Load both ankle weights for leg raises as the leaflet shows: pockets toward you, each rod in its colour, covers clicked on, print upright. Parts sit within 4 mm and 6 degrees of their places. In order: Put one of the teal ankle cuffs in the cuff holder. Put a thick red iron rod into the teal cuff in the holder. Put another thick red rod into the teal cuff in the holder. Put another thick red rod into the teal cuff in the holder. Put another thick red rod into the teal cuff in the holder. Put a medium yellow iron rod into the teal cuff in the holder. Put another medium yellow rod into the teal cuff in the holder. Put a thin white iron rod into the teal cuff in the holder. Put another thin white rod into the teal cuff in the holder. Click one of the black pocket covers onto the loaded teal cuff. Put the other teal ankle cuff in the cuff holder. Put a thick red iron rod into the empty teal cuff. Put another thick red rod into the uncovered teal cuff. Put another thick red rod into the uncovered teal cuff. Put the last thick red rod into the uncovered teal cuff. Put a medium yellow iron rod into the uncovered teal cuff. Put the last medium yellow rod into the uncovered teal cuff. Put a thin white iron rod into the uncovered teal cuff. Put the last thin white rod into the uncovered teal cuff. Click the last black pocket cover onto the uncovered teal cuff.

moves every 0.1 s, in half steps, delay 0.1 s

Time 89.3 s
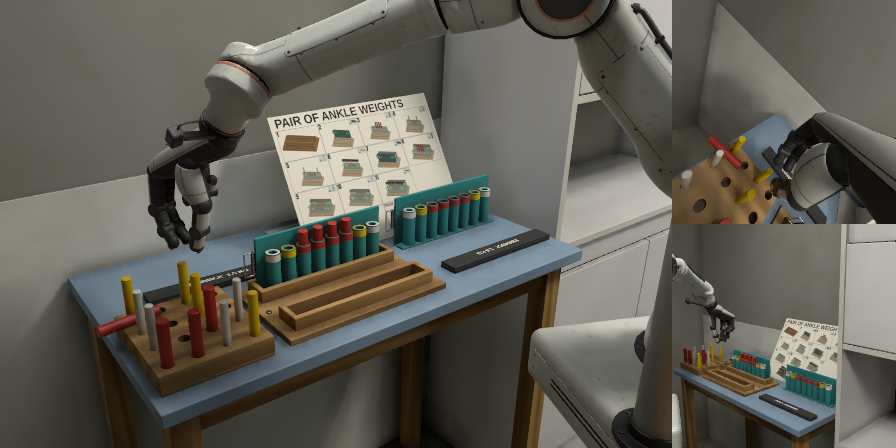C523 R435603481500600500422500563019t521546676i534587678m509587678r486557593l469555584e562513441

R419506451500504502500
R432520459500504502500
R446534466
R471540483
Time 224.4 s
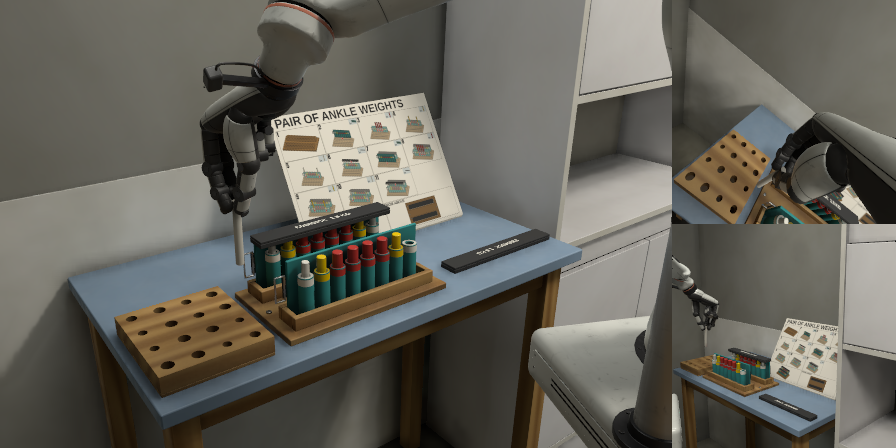C523 R469582471498600501436498577000t522556676i534576677m508579678r486560580l469559573e594494430

R589498550502500500500
R592498552
R592498552
R590498552
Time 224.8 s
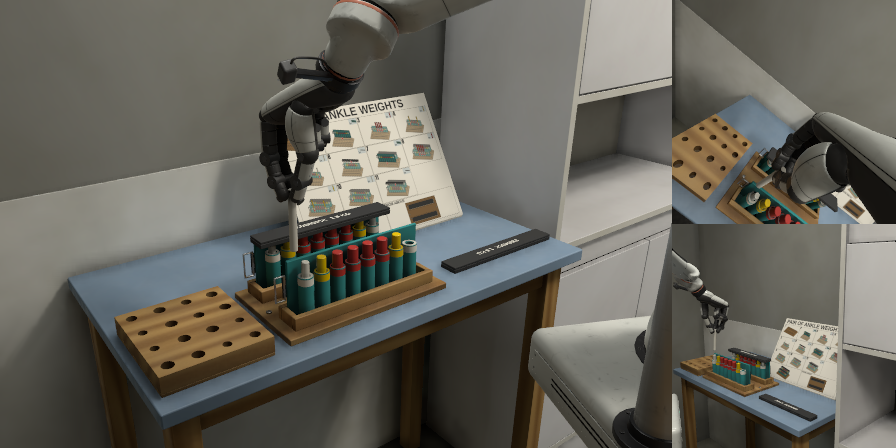C523 R486582481498600501436497577000t522556676i534576677m508579678r486560580l469559573e606491430

R588498552
R590498552
R589498550502500500500
R590498552
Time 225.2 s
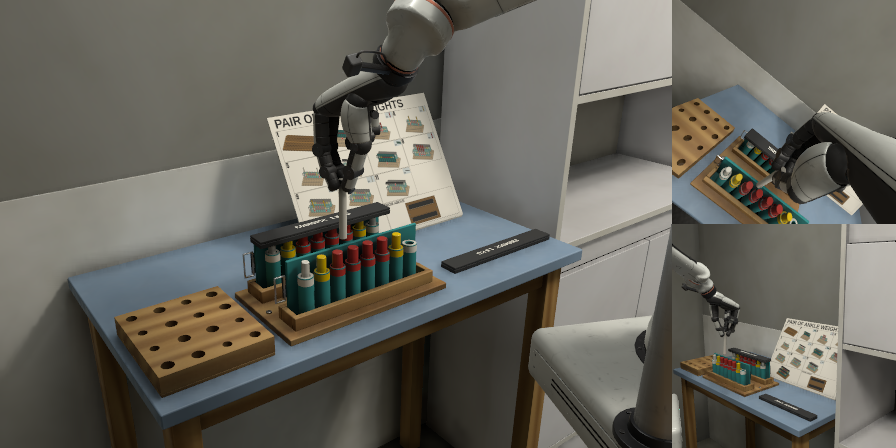C523 R505582493497600501436497577000t522556676i534576677m508579678r486560580l469559573e619490426

R587500550
R585504549
R583512547
R572520541
